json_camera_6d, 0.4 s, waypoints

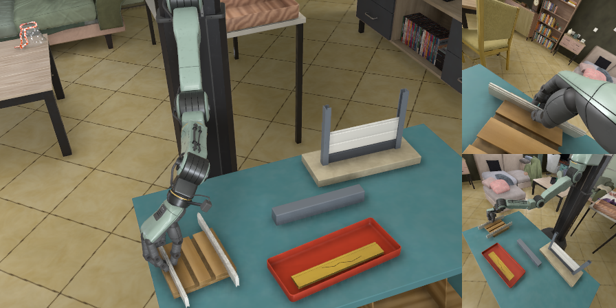R -166 284 1383, 15 88 45, -91 30 -29, 5, tips 20 43 148, 31 67 150, 8 67 150, -13 48 78. Camera 1900, -7 -79 -61
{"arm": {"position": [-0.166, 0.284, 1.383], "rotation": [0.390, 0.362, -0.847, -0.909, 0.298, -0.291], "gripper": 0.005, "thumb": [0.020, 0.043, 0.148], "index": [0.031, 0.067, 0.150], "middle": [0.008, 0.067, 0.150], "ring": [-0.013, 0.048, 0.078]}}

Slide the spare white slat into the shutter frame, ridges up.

{"arm": {"position": [-0.166, 0.280, 1.380], "rotation": [0.390, 0.362, -0.847, -0.909, 0.298, -0.291], "gripper": 0.000, "thumb": [0.022, 0.066, 0.141], "index": [0.029, 0.055, 0.146], "middle": [0.007, 0.059, 0.146], "ring": [-0.013, 0.048, 0.073]}}
